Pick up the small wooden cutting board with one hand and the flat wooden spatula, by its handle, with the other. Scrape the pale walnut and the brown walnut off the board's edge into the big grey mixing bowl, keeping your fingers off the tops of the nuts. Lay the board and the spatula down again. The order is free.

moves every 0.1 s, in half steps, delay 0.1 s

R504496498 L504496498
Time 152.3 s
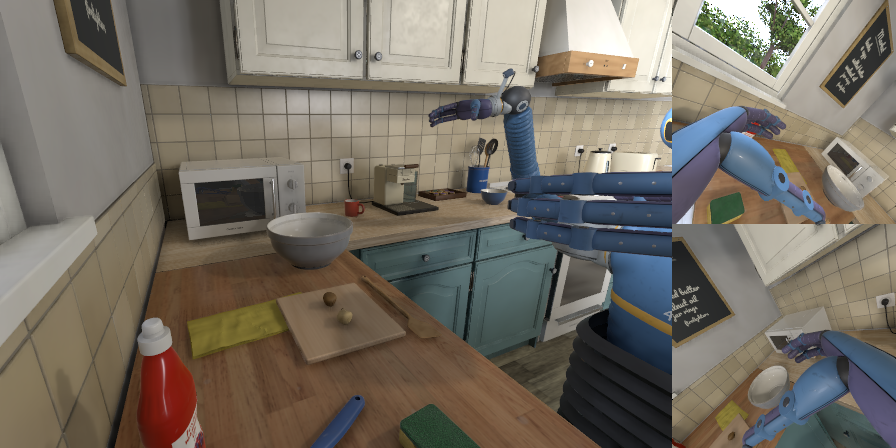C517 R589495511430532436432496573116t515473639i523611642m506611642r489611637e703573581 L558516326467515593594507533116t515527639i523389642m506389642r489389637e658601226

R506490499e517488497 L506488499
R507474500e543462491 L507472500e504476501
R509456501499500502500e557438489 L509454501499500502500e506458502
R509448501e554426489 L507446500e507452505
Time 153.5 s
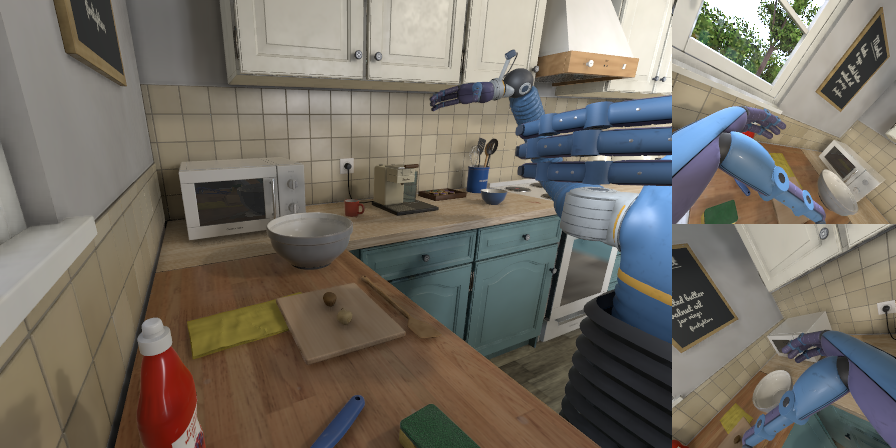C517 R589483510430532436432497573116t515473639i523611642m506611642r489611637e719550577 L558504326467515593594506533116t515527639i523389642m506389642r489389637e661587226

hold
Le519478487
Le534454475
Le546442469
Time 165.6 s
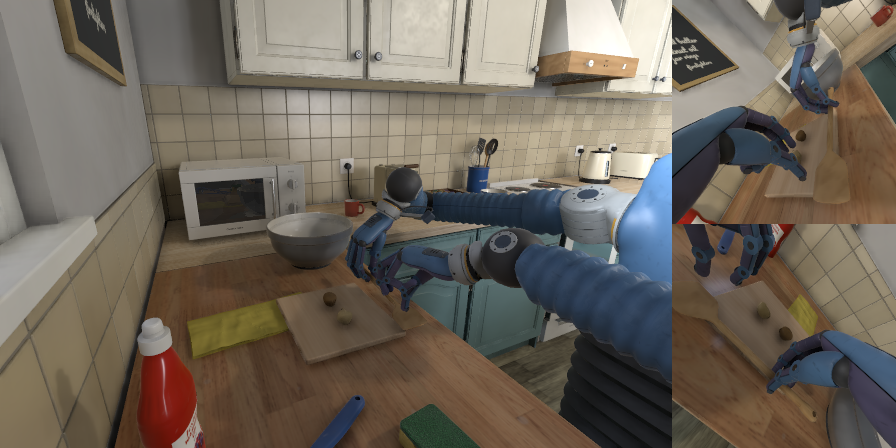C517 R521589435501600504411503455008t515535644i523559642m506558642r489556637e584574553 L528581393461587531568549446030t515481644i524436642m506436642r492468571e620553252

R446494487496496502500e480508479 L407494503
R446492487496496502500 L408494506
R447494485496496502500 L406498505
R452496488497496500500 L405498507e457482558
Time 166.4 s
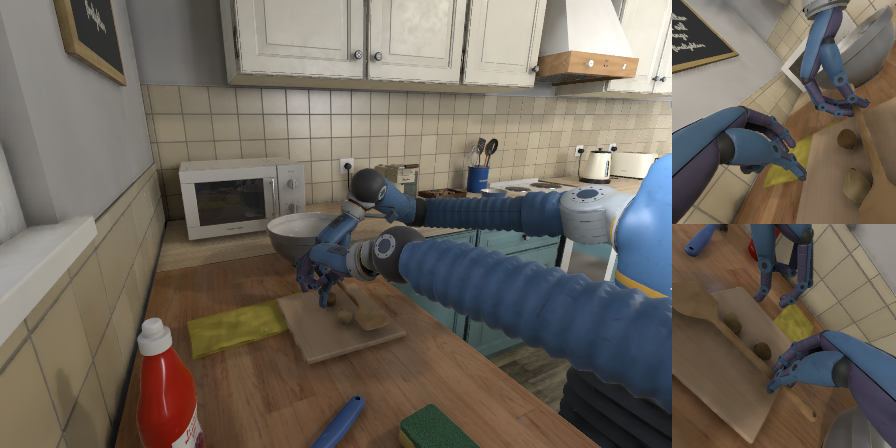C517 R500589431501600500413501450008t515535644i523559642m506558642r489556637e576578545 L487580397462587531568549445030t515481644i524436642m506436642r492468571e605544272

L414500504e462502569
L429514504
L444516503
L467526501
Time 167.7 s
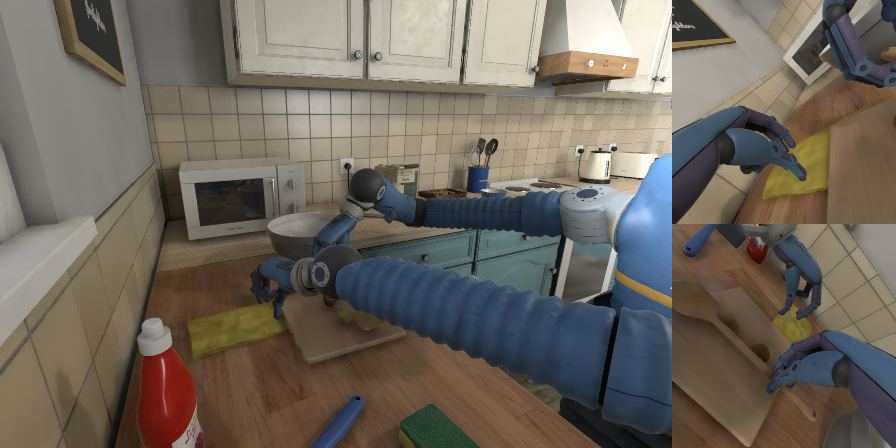C517 R500589431500600500413500450008t515535644i523559642m506558642r489556637e575578544 L466588398461587531568550446030t515481644i524436642m506436642r492468571e596547289

R501510498 L510520502
R501512498502496501500 L511524505
R501514498502496501500 L511522505500498500500
R501512498 L512516504
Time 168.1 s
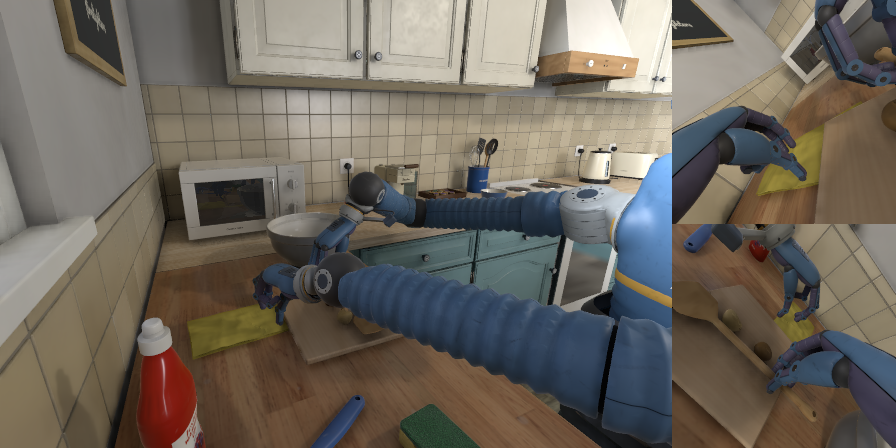C517 R499591431500600501414500449008t515535644i523559642m506558642r489556637e576579544 L467593399461587531568550446030t515481644i524436642m506436642r492468571e596549289

R501508498502498501500 L513510502
R503502500 L513504502
L515498506
R506496502 L517496507
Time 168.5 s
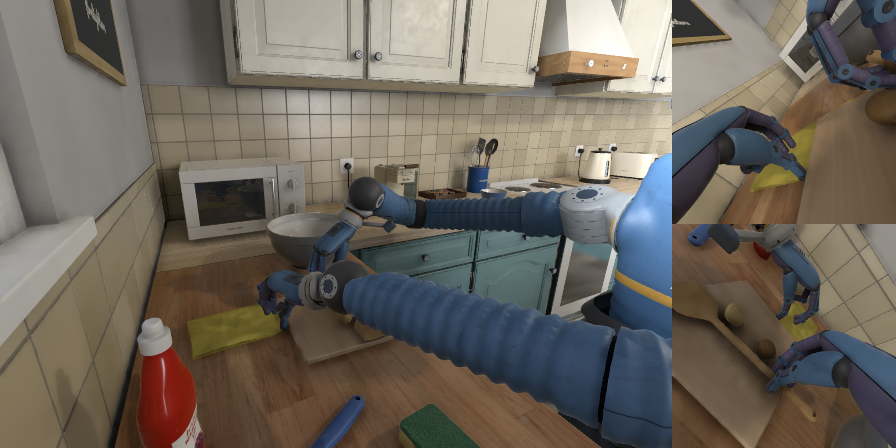C517 R499594431499600502415500448008t515535644i523559642m506558642r489556637e576579545 L469596400461587530568550446030t515481644i524436642m506436642r492468571e596551288

R511496505500498500500 L523496509
R516496509500496500500 L528496509t501500500
R520496509500496500500 L532496513
R522496510500494500500 L536496515
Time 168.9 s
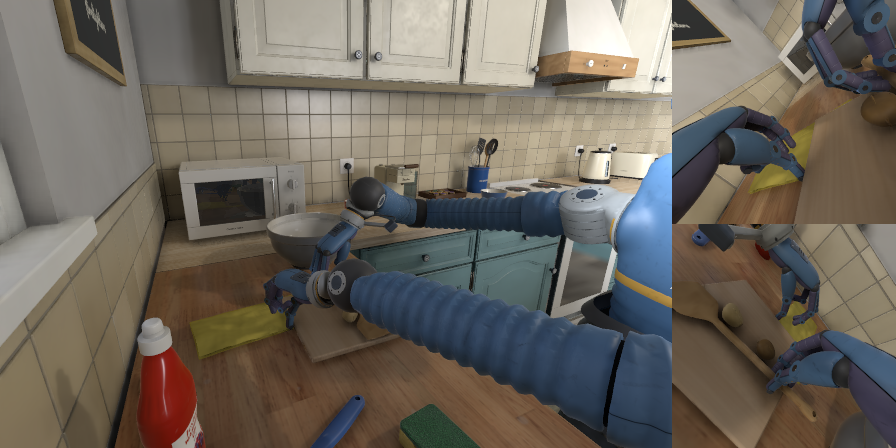C517 R501594432499600502416500446008t515535644i523559642m506558642r489556637e577579546 L473596401461587530568550446030t514481644i524436642m506436642r492468571e597552286

R524496512500494500500 L539496518
R525496513500494500500 L542496517
R527496514500494500500 L542498517
R527494514500494500500 L543496518t502501500
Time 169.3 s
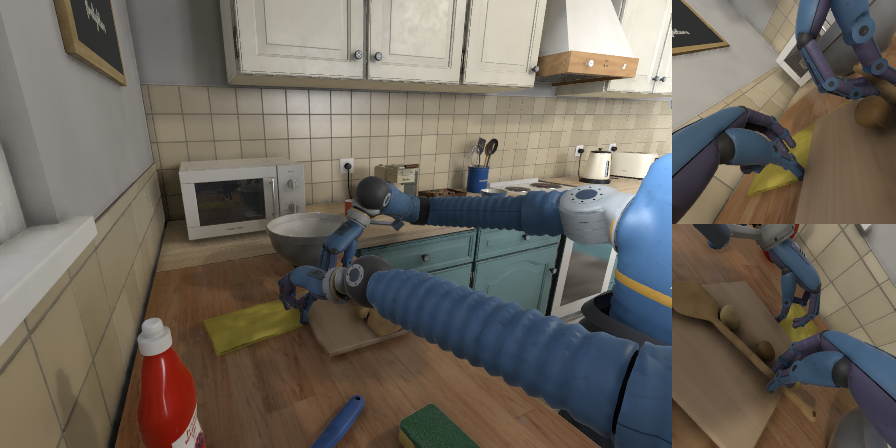C517 R505594435499600502418500443008t515535644i523559642m506558642r489556637e581577550 L480596405461587530568550446030t514480644i524436642m506436642r492468571e598555283

R525496513498494499500 L543496518
R527496514498494499500 L543496518
R526496516500494500500 L542498517t501502500
R526496516500494500500 L543496518
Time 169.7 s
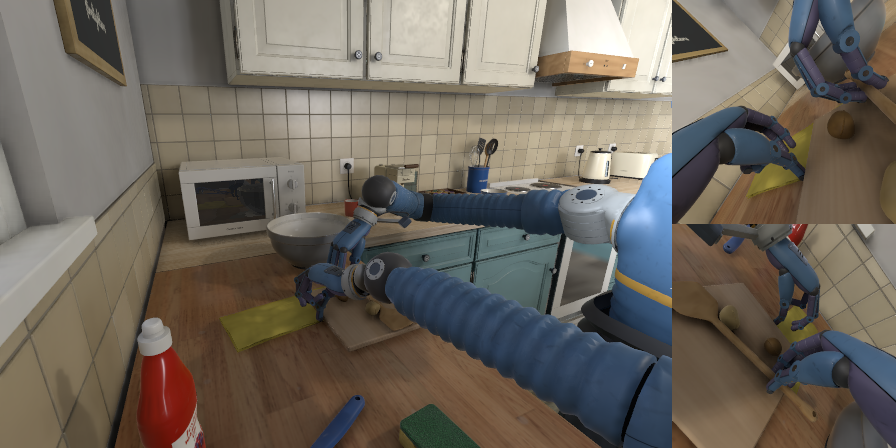C517 R510594438499600501420500439008t515535644i523559642m506558642r489556637e586575555 L488596408461587530568550446030t515481644i524436642m506436642r492468571e599559281

R525496513500494500500 L543498518
R525496513500494500500 L543498518
R526496516 L542498517
R527496514500494500500 L542498517
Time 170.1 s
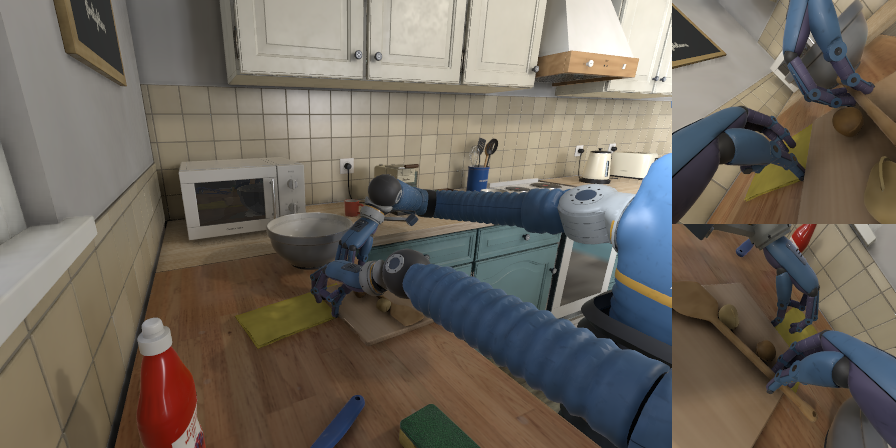C517 R515594441499600502423500436008t515535644i523559642m506558642r489556637e591572559 L497596412461587530568550446030t515481644i524436642m506436642r492468571e600562279

R524496512500494500500 L539498518
R520496509 L532498513
R515496506501498498500 L523498509
R509496504 L515498506
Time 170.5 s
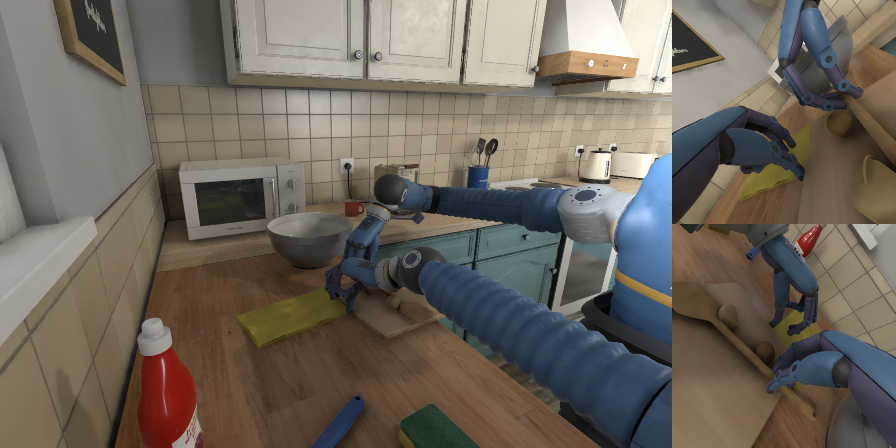C517 R520594443498600502425500434008t515535644i523559642m506558642r489556637e595569563 L504596415461587530568550446030t515481644i524436642m506436642r492468571e601565278

R504496501500498500500 Lt500501500
hold
hold
hold
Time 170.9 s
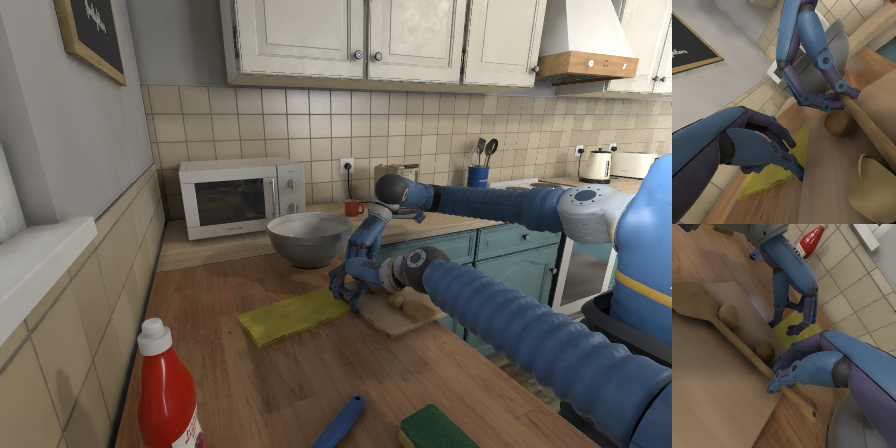C517 R520594444499600502426501433008t515535644i523559642m506558642r489556637e596569563 L506596416461587530568549446031t515482644i524436642m506436642r492468571e601566278

L502486497t501500500
L502472494
L504452491503496500500
L508440489505492496500t500499500
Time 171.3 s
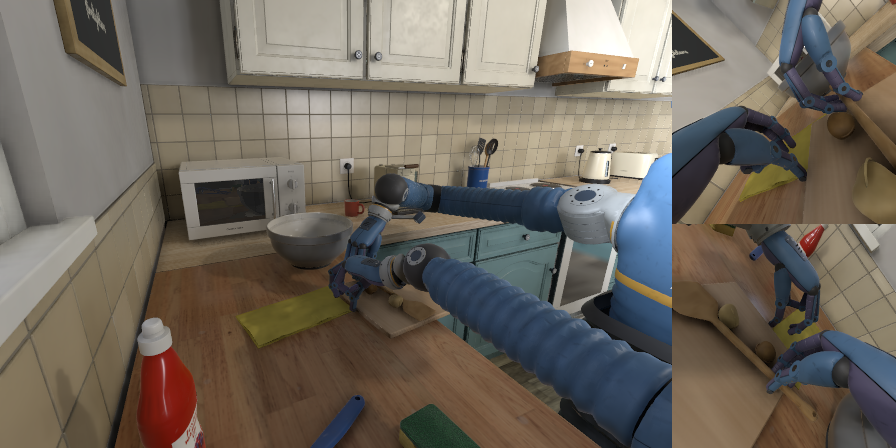C517 R520594444499600502426501433008t515535644i523559642m506558642r489556637e596569563 L506594416461587530568549446031t515482644i524436642m506436642r492468571e601564278

Rt499514499 L518438488511480488500t499499500
L527442492518468481500
R503496500 L538450498524454476500
L546456500528444471500
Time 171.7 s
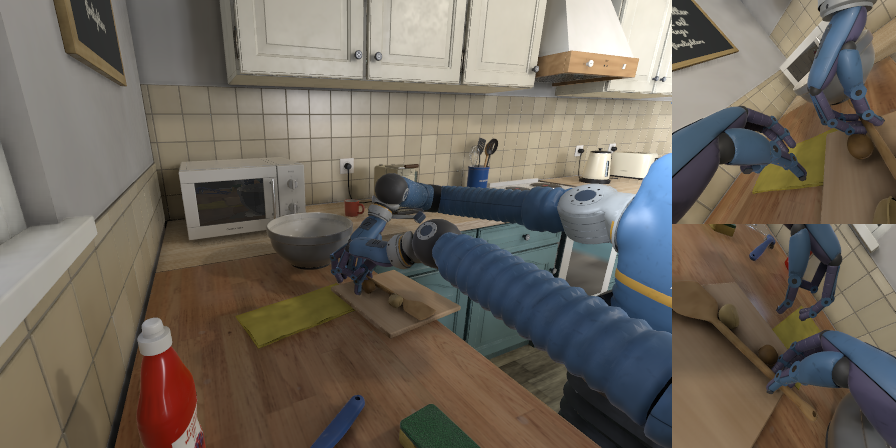C517 R520594444499600502426501433008t515535645i523559642m506558642r489556637e596569563 L510581414464588533581546465030t515481644i524436642m506436642r492468571e601563278

L550460501532440469500
L552460502532440469500
L552462502531440466500
L550460501531440466500
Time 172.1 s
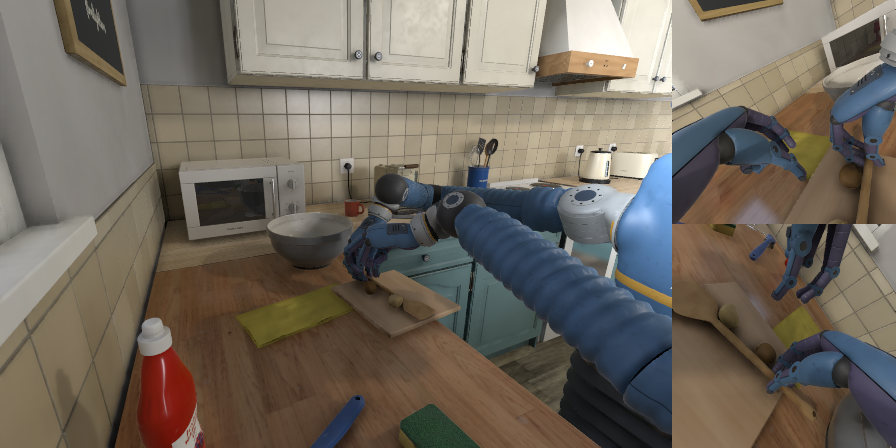C517 R520594444499600502426501433008t515535645i523559642m506558642r489556637e596569564 L519575414469587538595531506030t515481644i524436642m506436642r492468571e599565281

L552460502530440467500
L552462502530440467500e480470539
L554464503532440469500e486432527
L554468503533440470500e493406517
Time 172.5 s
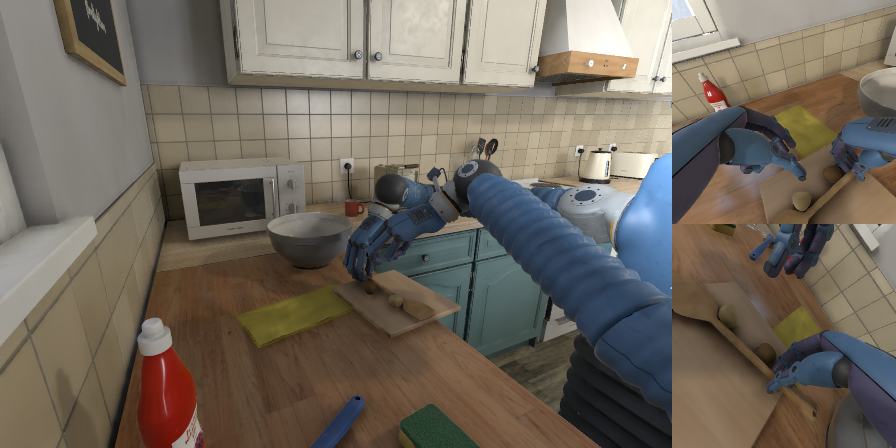C517 R520594444499600502426501433008t515535645i523559642m506558642r489556637e596569563 L529567415473585545587502550030t515481644i524436642m506436642r492468571e596562289

L554478503534440472500e499404512
L555490505535440478500e504410508
L555502509538440488500e508422503
L554516511539440493500e509426504
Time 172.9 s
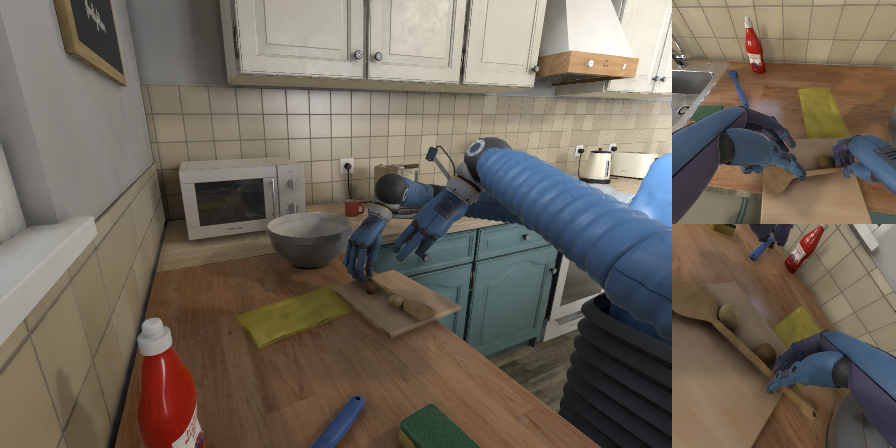C517 R520594444499600502426500433008t515535645i523559642m506558642r489556637e596569563 L539563416467578553556471578030t515481644i524436642m506436642r492468571e596543290

Re500496500 L554526513541438497500e500456510
L555532516542438503500e496476519
L555538519541438504500e489494526
L555540519541438504500e485496539
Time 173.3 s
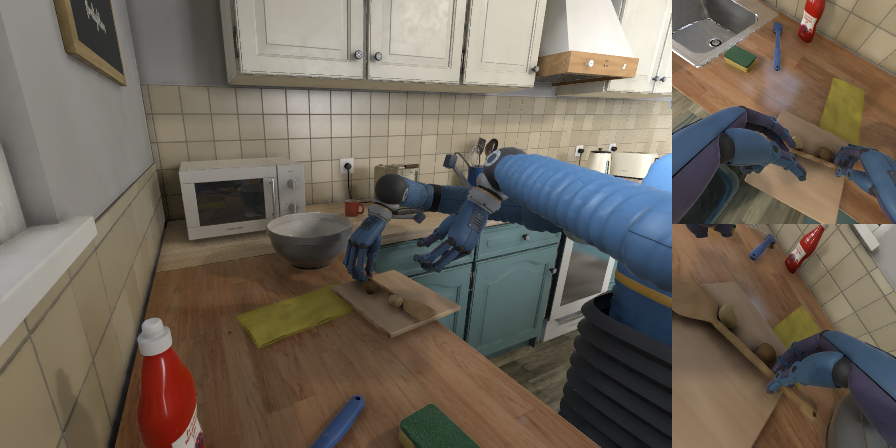C517 R520594444499600502426500433008t515535645i523559642m506558642r489556637e596568564 L550568419440560553514443581030t515481644i524436642m506436642r492468571e597532292

L554540521541436504500e480502547
L551538521540436506500e478510553
L553538522540436506500e480500557
L552538524543436505500e484480562
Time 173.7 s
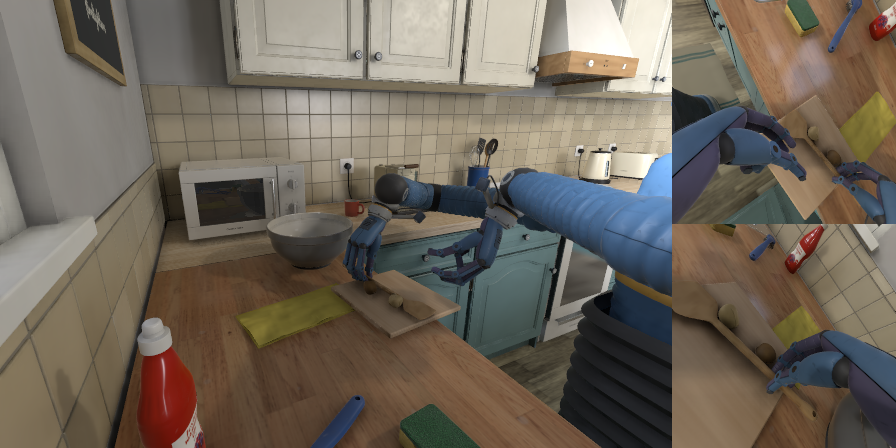C517 R520594444499600502426501433008t515535645i523559642m506558642r489556637e596568564 L559576422420546539487424563030t515481644i524436642m506436642r492468571e594532299

L550536523543436505500e483488566
L547534523540438506500e477518564
L546538522538442505500e472572561
L537542521534448504500e472598551
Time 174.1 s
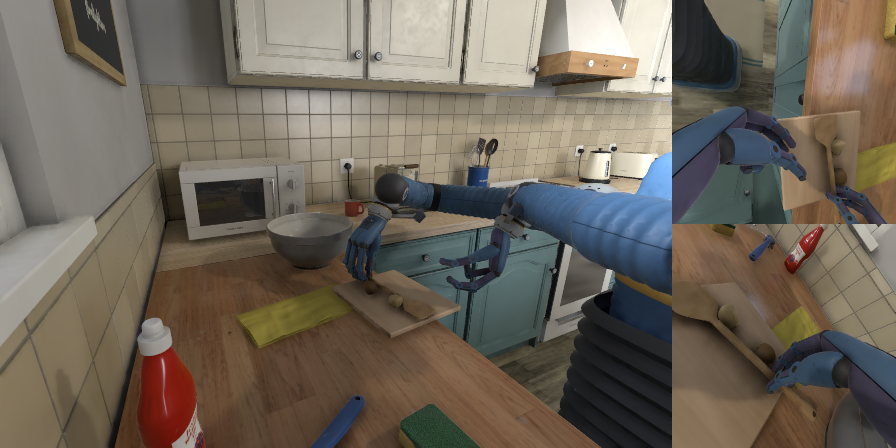C517 R520594444499600502426500433008t515535645i523559642m506558642r489556637e596567564 L568583426407535510469409527030t515481644i524436642m506436642r492468571e591531312

L525542517527458504500e480576542
L512548514519470504500
L503548510510484502500
L495548507504494501500
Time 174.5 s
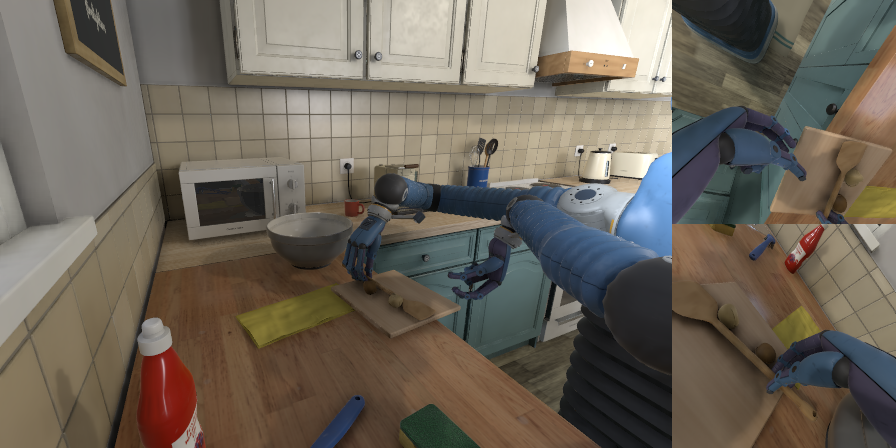C517 R520594444499600502426501433008t515535645i523559642m506558642r489556637e596568563 L573593428406532488468405498030t515481644i524436642m506436642r492468571e587546321

Rt500514498m499495498r500499500 L495534504
L496520502
L500508500
hold
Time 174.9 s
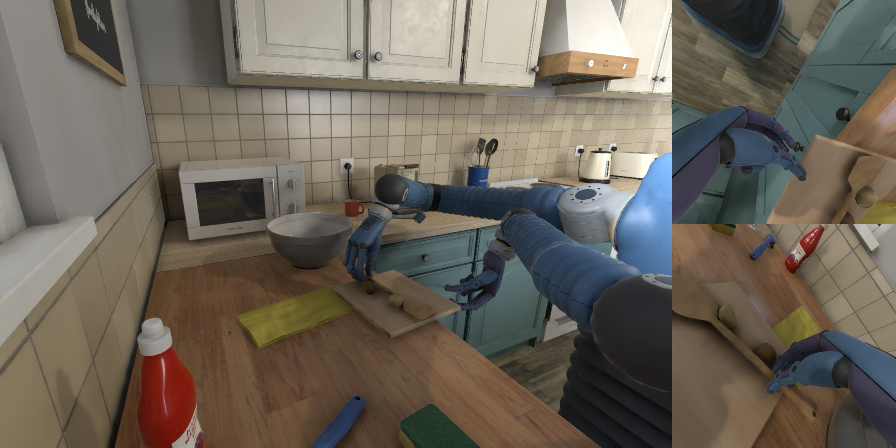C517 R520594444499600502426501433008t515535644i523559642m505558642r489557638e596568563 L572601429406532485468405496030t515481644i524436642m506436642r492468571e586551322

hold
L501496498
hold
hold
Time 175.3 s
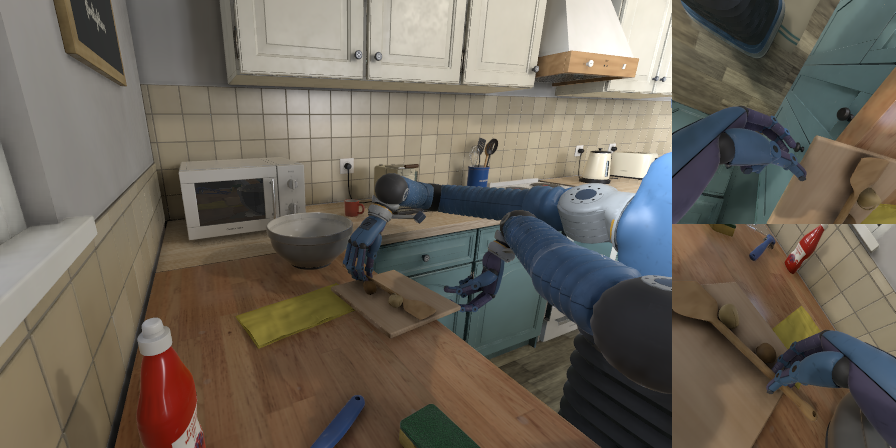C517 R520594444499600502426501433008t515535644i523559642m505558642r489557638e596568563 L571602429407532486468405496030t515481644i524436642m506436642r492468571e586552322

L496496499
R502496497500498500500 L487496501
R501496496500494500500 L473496501
R501498496498492499500 L463496501
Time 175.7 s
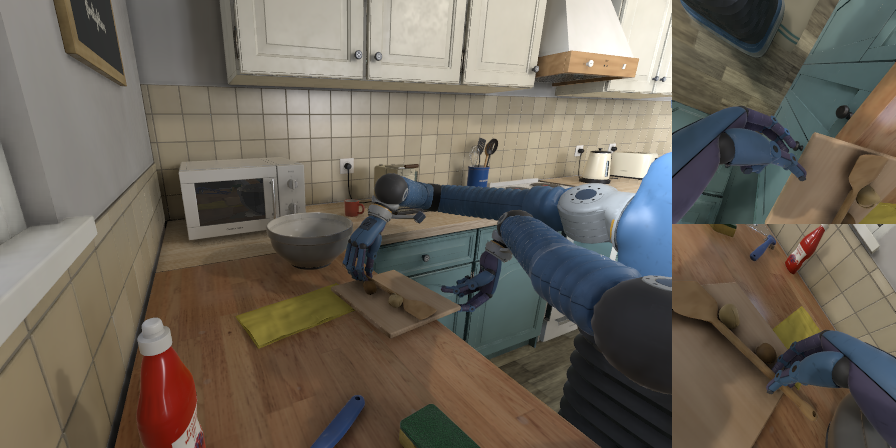C517 R520594444499600502427501432008t515535644i523559642m505558642r489557638e596568563 L569602430407533486468405496030t515481644i524436642m506436642r492468571e586552322

R499498494498490499500 L457496499
R498498496500490500500 L456496501503502500500
R498498496500490500500 L456496501
R499498494500492500500 L458496500t500498500i500502500m500501500
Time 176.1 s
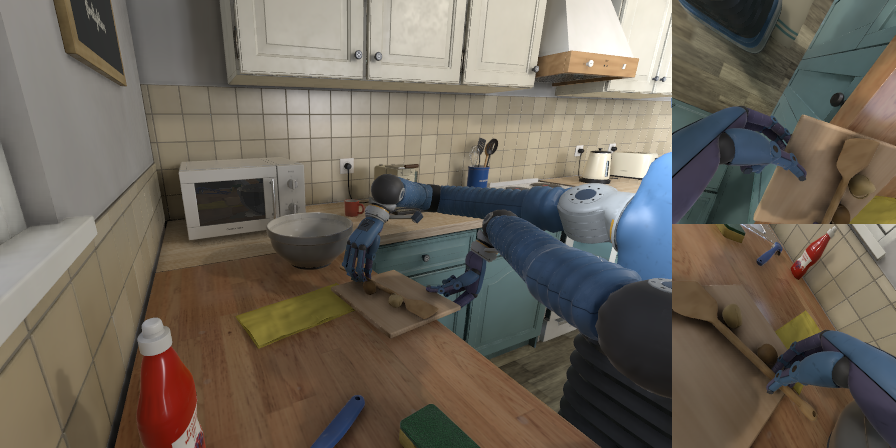C517 R520595443499600502432501427008t515535644i523559642m505558642r489557638e595568563 L560602430407533486467406495030t515481644i524436642m506436642r492468571e587552320

R501496496497494500500 L468496500t500495500i500505500m500505500
L481496499t500492500i500508500m500508500
R503494500500498500500 L491496499t500495500i500505500m500510500
Lt500496500i500505500m500505500
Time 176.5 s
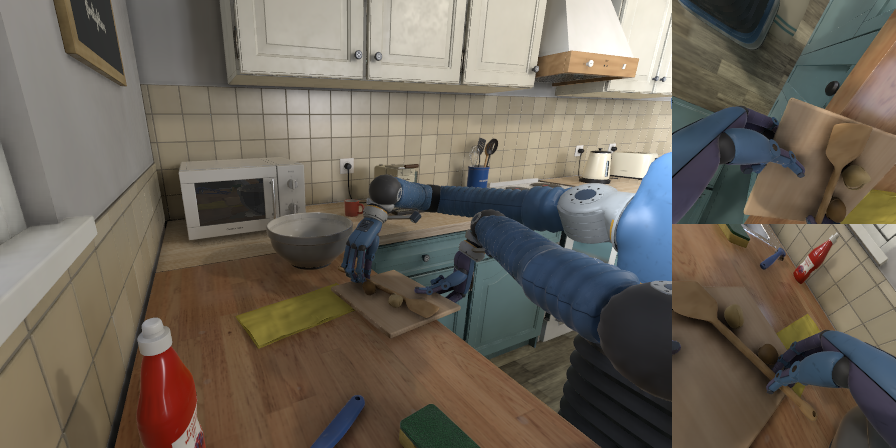C517 R519595443499600500434500424008t515535644i523559642m505558642r489557638e595569563 L553602431407533487467406495018t515475644i524443642m506442642r492468571e587552320

R501496498 Lt500499500i500501500m500500499
Lt501486500i499506498m500505497r499500498
Lt502473498i498511495m500511494r499500496
Lt503464494i497516492m499515492
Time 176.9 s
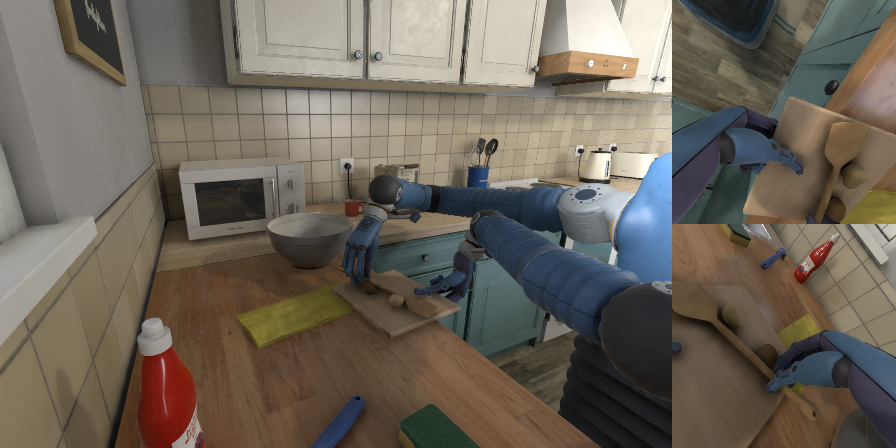C517 R519595443499600501435500424008t515535644i523559642m505558642r489557638e595569563 L553602431407533487467406495012t515471645i524445642m506444642r491468569e587552319

Lt503466494m499515492r500499496
Lt503466494i497517493m499516492r500499496
Lt503467495i497516493
L504498501499500502500t503470496i497515494m499515493r500499497
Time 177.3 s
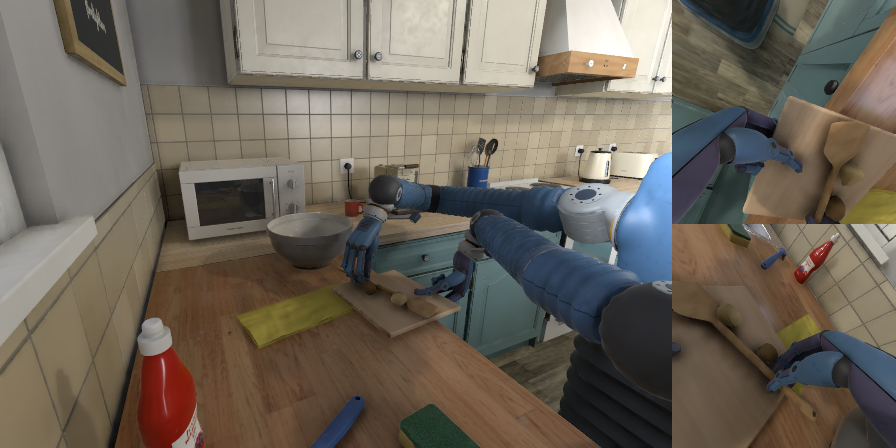C517 R519595443499600501435500424008t515535644i523559642m505558642r489557638e595569563 L553602431407533487467406495010t514470645i525445642m507445641r491467564e587552319

R506492499498500503500 L506498499498500503500t503472496i496514494m499514493r500499497
R507490500495500507500 L504500498495500507500r500499497
R508486503493500510500 L504500501493500510500m499513494r500499497
R508482503491500513500 L504498501492500514500r500499497
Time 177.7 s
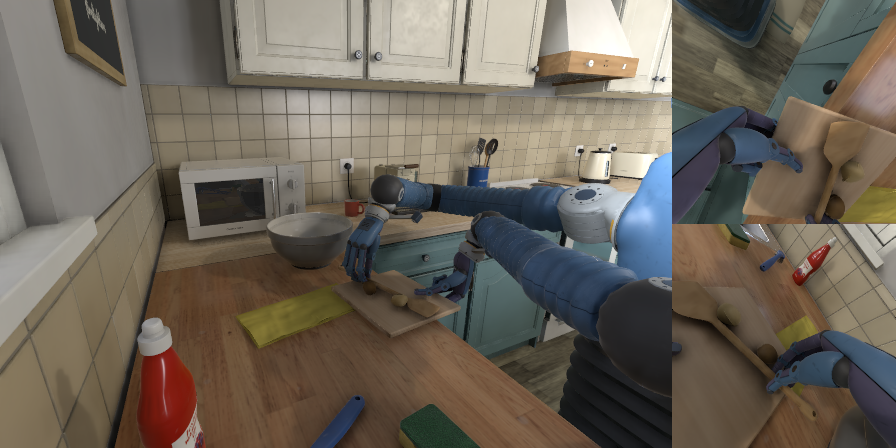C517 R519594443496600499435497424008t515535644i523559642m505558642r489557638e597568564 L553602430406530486470405497010t514470645i523445642m506445642r491466560e587551320

R509474504491500516500 L504492501491500516500e496502524
R510464502491500516500 L503480500491500516500e496514519
R511452505490502515500 L503468500491500516500i498517493m500515493r500499500e496510519
R510440507491504513500 L501452498491502516500t502472495m500516492e499486516
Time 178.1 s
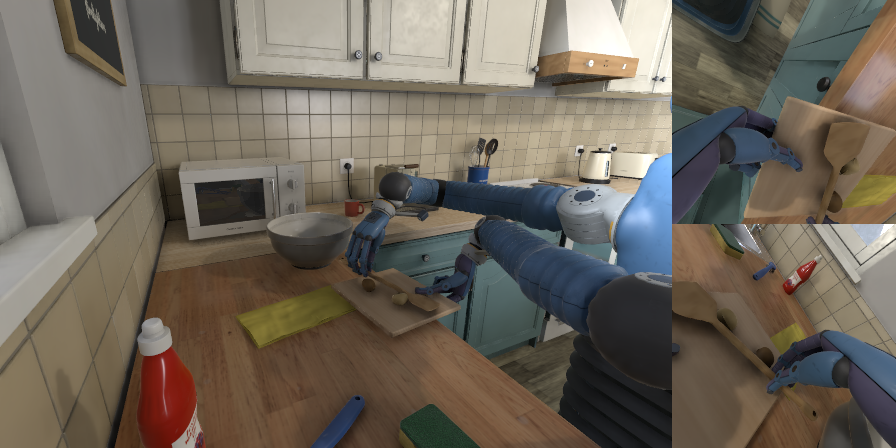C517 R520589444485599493436485425008t515535644i523559642m505558642r489557638e602564568 L553600431403520485479402503010t515468645i523443642m506444642r491465558e586551323

R511438512492506511500 L503446500491506516500i497519491e500470510
R509430516494512508500 L498436499494512513500t501477497i496517493m498516492e504456501
R507426522497516505500 L496430499496516509500t502482498i496515494m498514493e508444486
R504426525498520503500 L490426500498520506500t502486498i497514495m499513494e512434476
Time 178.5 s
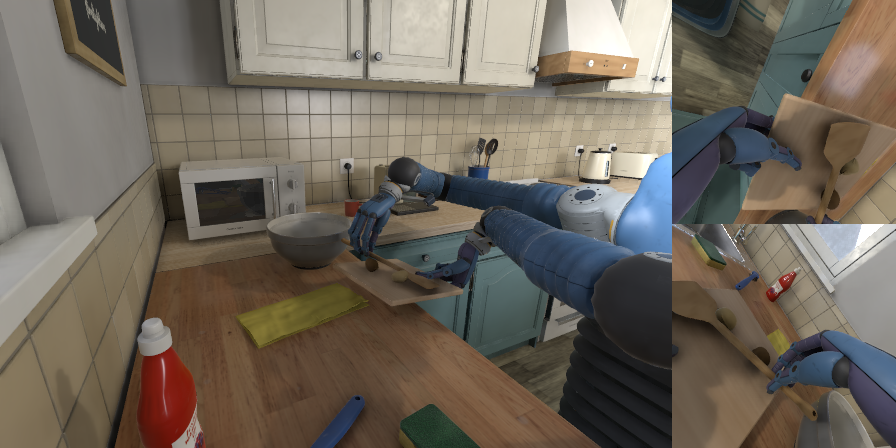C517 R521576447477597489432476430008t515535644i523558642m505558642r489557638e608559571 L552588431401511490488401509009t514466645i525442643m506442643r491464558e586545323

R504426529499524502500 L488424504499524504500t503483497i496518492m499517491e514436473
R501432533502526501500 L485430504500526503500t503478496i496520491m499518490
R499442536502526501500 L481442506500526503500i496519492m499518491
R495454538500526500500 L475452507500528503500
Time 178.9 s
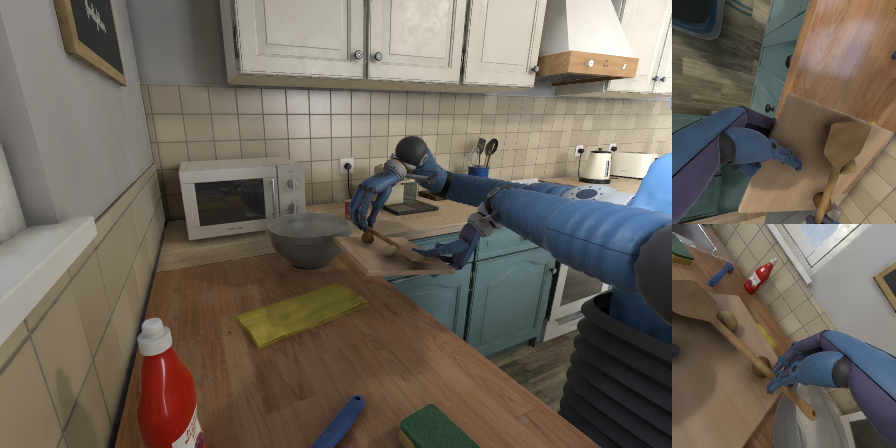C517 R521562454475596493422475443008t515535644i523558642m505558642r489557638e609557572 L549574433401511507490401511010t515467645i524442643m506442643r491464558e589533316

R492464539500528500500 L470464511500528503500t502479497m499517491
R491476540500528500500 L466474513500528503500t502481497i496518492
R487486542500528500500 L462486515500528503500
R487492542500528500500 L460492516500528503500t502482497m500516492
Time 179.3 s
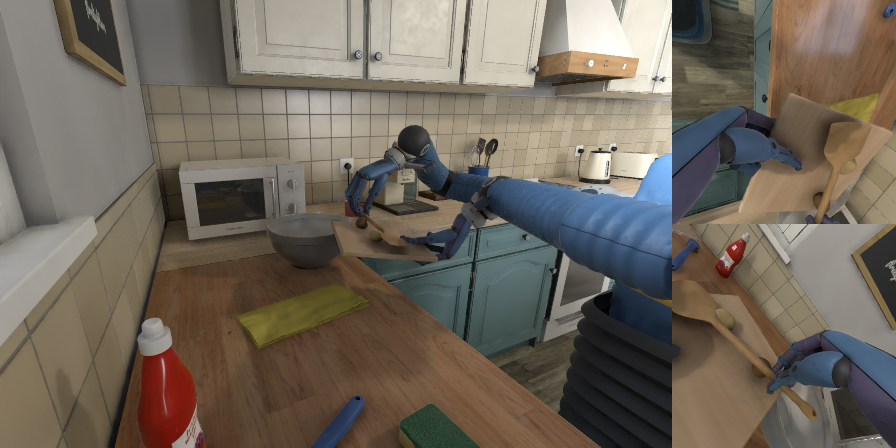C517 R519556463474597498412475460008t515535644i523558642m505558642r489557638e610555572 L542568437404511526492401512010t515467645i524442643m506442643r491464558e591532309

R487496540503528500500 L459496517502530504500e503516482
R487498540503528500500 L457498516502530504500
R487498540502528501500 L457498516500530503500t502482498
R490496539500528500500 L456498518500528503500t502483498i497517493m498515492
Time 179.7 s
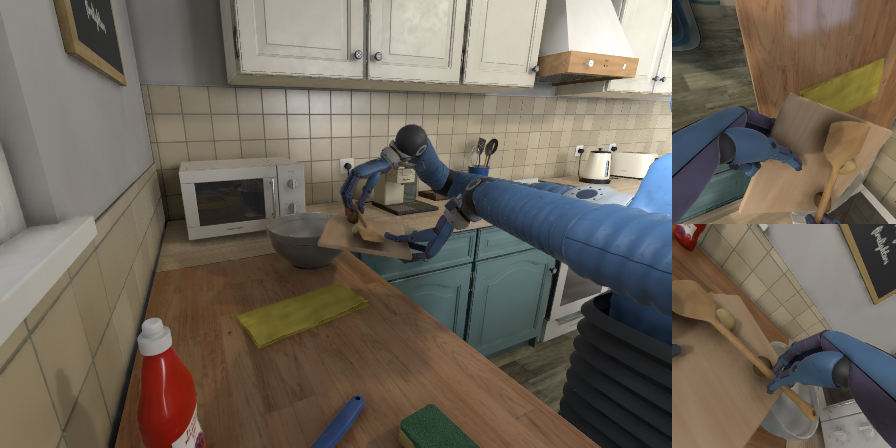C517 R516556472475597504405476478008t515535644i523558642m505558642r489557638e611555573 L533568442412510546495401513010t515467645i523442643m507442643r491464558e592534304

R491496538500528500500 L457498519500528503500
R490498535502530501500 L457498519502530501500
R490498532502530501500 L456498518502530501500
R489498529500528500500 L456498518502528501500t502482498i498518493m500516492
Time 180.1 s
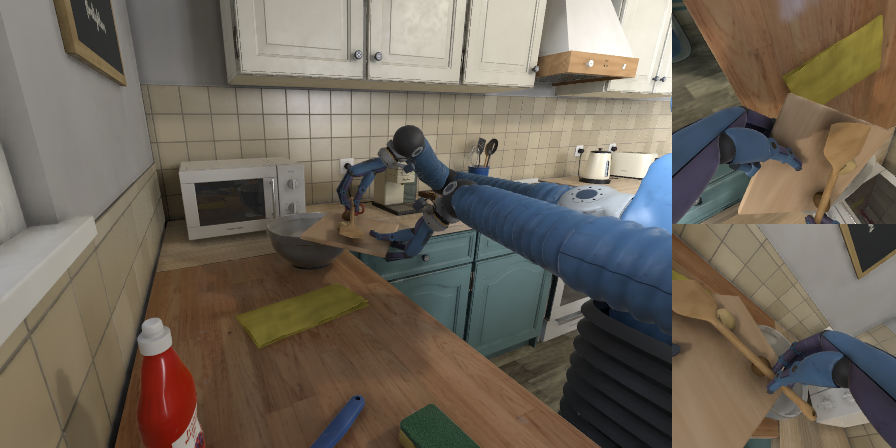C517 R513557480476597509403476499008t515535644i523558642m505558642r489557638e612555573 L524569448423511563498401514010t515467645i523442643m506442643r491464558e592538302

R492496529500528500500 L455498520502528501500e494516513
R494496525502526501500 L457498519503528502500
R494496523502524501500 L464496516502524504500t502480497i496518492m499517491
R496498517500520500500 L473498510502518504500t502477496i495519492m499518491
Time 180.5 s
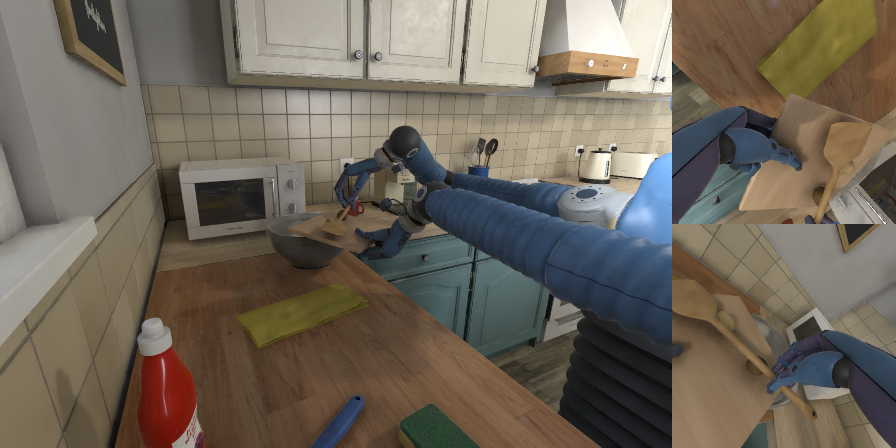C517 R511557487478597514405476517008t515535644i523558642m505558642r489557638e609556572 L515569453437511577501401514010t515467645i525442643m507442643r491464558e592540303

R499496509500512500500 L483496507502512501500i495520491
R502496504502506501500 L490494503502508501500t502476495
Lt502477496
L504494498503500502500
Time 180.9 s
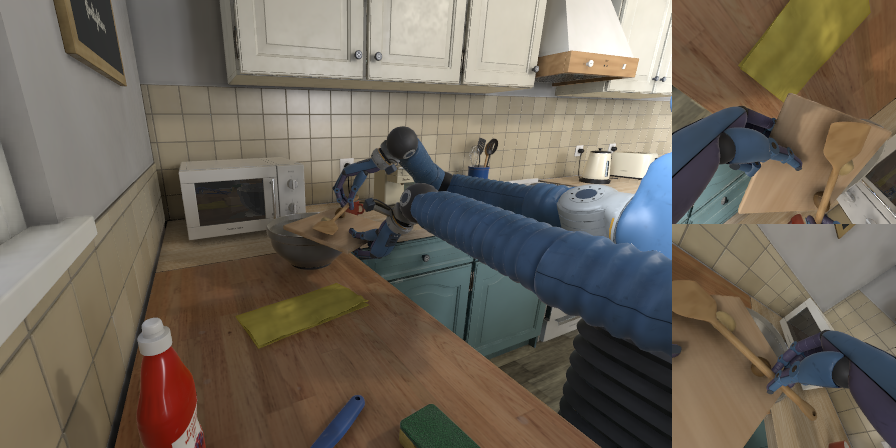C517 R510557489479597515406476525008t515535644i523558642m505558642r489557638e607557571 L511570455444511582502401514010t515466645i524442643m507442643r491464558e591543304

Lt502480497i497517493m499517491
R501494498 L503494500503500502500t501483498i497516494m499516492
L503494500t501485498m499515492
R504496501498500499500 Lt501486498i497517493
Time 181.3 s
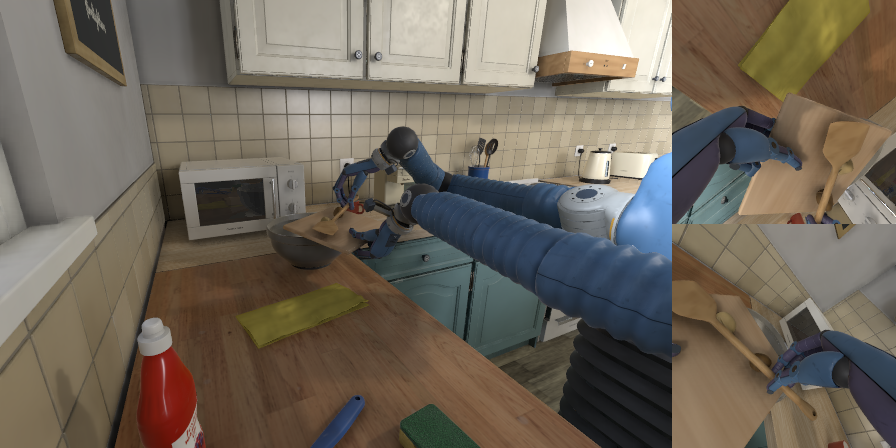C517 R510557489479596516406475525008t515535644i523558642m505558642r489557638e607557571 L511570455444510582503401514010t515466645i524441644m507442643r491464558e591543304

R506500502495500497500 Lt501484498
R507504507493500493500 Lt501483498
R508506510490500490500
R505506513488500489500 L501494498504500501500
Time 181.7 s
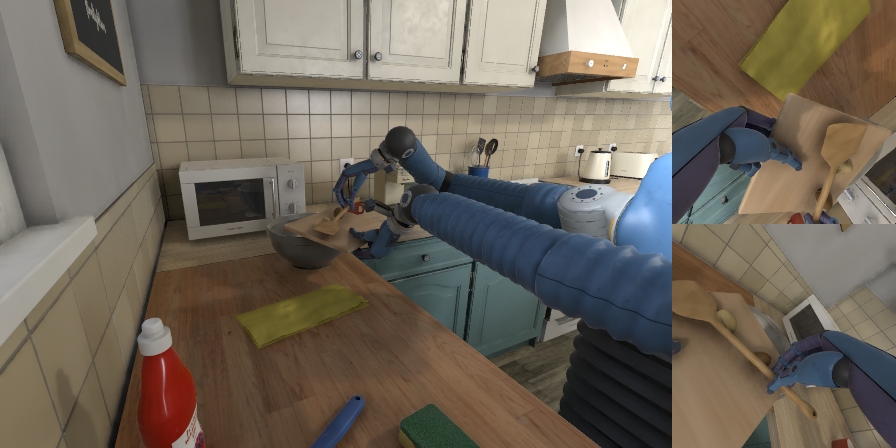C517 R511559490483598512405480526008t515535644i523558642m505558642r489557638e609557572 L512570455444510582503401514010t515467645i524442643m507442643r491464558e591543304

R501506516489502492500 Lt502481497i497518492m499516491
R492502519492502494500t501514498m500496498r500497499
R485496521 L504494498
R477492526498500499500
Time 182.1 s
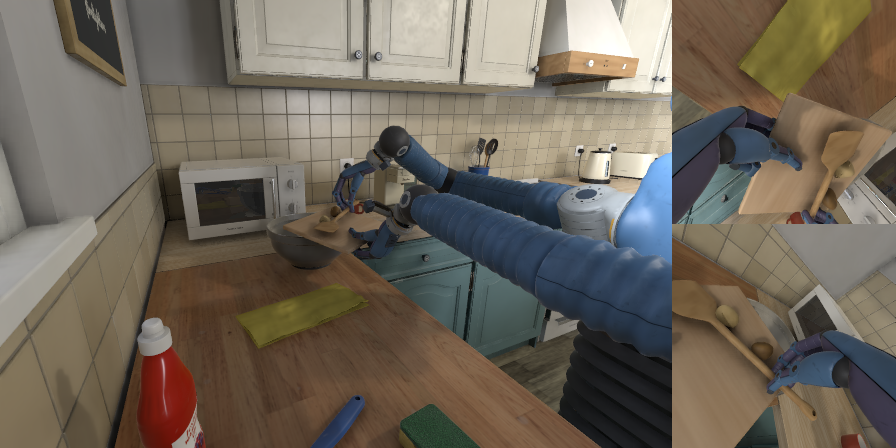C517 R510561494488599505405487528009t515534644i523558642m505558642r489557638e613554574 L511570455444509582502401513010t515467645i524442643m506443643r491464558e591544304

R474490526498502499500
R472488527
R470488525502502501500 L503494500503500500500
R472490527
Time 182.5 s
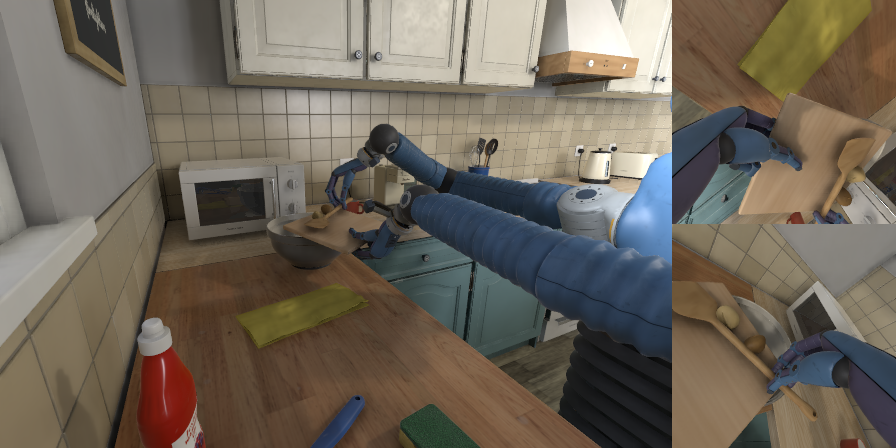C517 R504560500489599505405489529009t515534644i523559642m505558642r489556638e613554574 L511570455444509582502401513010t515467645i524442643m506443643r491464558e591544304

R472490527502502501500
R473488528 L504494498503500502500
R473488525500502500500
R475490522
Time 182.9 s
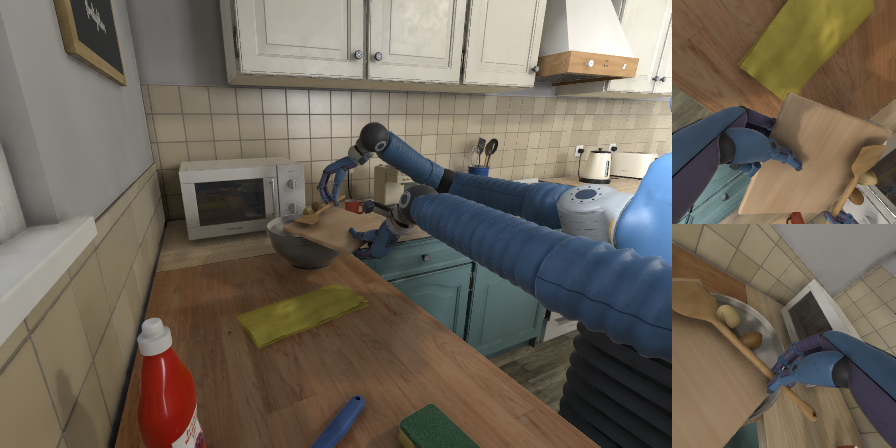C517 R498558506489599506405488530009t515534644i523559642m505558642r489556638e611555573 L511570455444509582501401512010t515467645i524442643m506443643r491464558e591544304

R479492520500502500500
R487492515
R494492508 L503494500503500500500
hold
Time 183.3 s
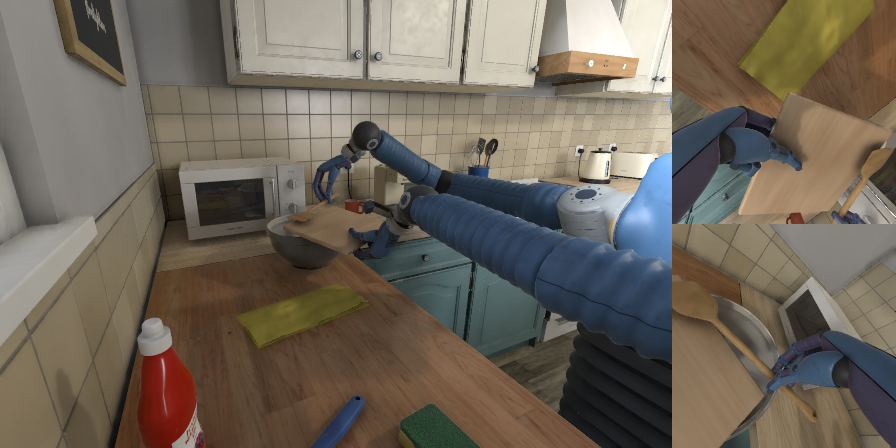C517 R493558510490599506405489531009t515534644i523559642m505558642r489556638e609556572 L511570455444509582501401512010t515467645i524442643m506443643r491464558e591544304

hold
hold
hold
hold
